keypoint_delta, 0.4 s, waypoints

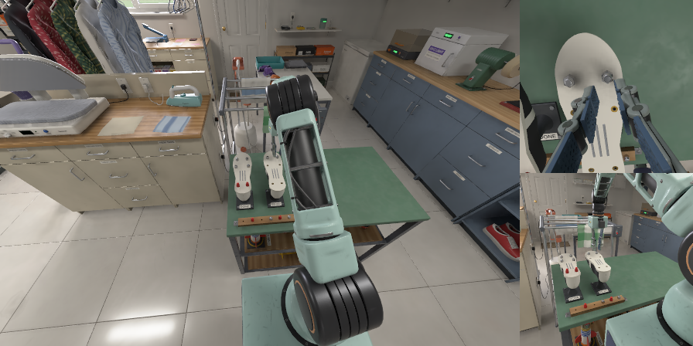R 91 581 669, 0 100 0, 97 0 24, 24. Base. Camera 781, 0 74 67, 100 0 0

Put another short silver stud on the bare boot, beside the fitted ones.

R487485409521500471479500527 B500500500
